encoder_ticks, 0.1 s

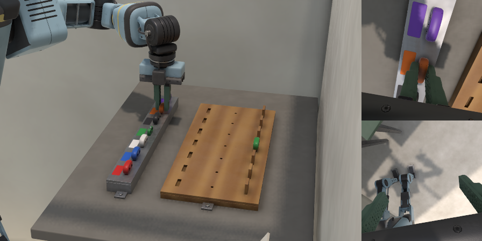R joints 28 127 27 123 -45 89 -138, 331 -320 331, 0 0 -100, 0 -100 0, 110. L joints -36 60 64 128 -102 95 -46, 249 529 50, 0 1 -100, 83 56 0, 12. Torso joints 399. Base. Camera 1327 -462 720, -64 63 -44, 70 72 1
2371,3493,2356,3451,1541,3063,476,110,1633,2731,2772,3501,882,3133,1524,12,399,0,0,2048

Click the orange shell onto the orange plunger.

2373,3493,2356,3451,1541,3064,476,110,1635,2730,2782,3501,890,3146,1522,0,399,0,0,2048
